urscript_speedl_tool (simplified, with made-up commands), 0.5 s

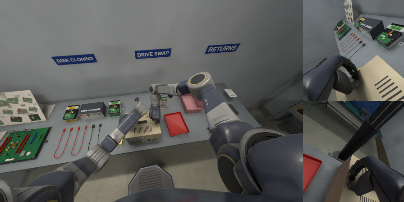R 41 679 353, 0 100 0, 0 0 -100, 23, tips 14 28 124, 24 67 126, 6 65 125, -10 42 58, -22 40 52. L -174 680 320, 0 100 0, 100 0 6, 22, tips 15 -30 124, 24 -67 126, 6 -66 125, -10 -43 56, -22 -42 51. Base. Head -10 52. Camera 1677, 0 79 61, 100 0 0

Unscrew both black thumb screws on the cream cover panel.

right: speedl(in_tool([0.002, 0.002, 0.000, 0.00, 0.01, 1.44]), a=5)
right: rq_move(191)
right: set_thumb([0.001, -0.003, 0.000])
right: set_index([0.000, 0.000, 0.000])
right: set_middle([0.002, 0.002, 0.000])
right: set_ring([0.000, -0.002, 0.007])
right: set_little([0.002, -0.001, 0.007])
left: speedl(in_tool([-0.003, -0.002, 0.004, -0.02, 0.00, 1.44]), a=5)
left: rq_move(191)
left: set_thumb([0.000, 0.003, 0.000])
left: set_index([0.000, 0.002, -0.002])
left: set_middle([0.000, -0.002, -0.001])
left: set_ring([0.001, 0.006, 0.020])
left: set_little([0.000, 0.003, 0.011])
set_base([0.000, 0.000, 0.000])
set_head([0.00, 0.00])
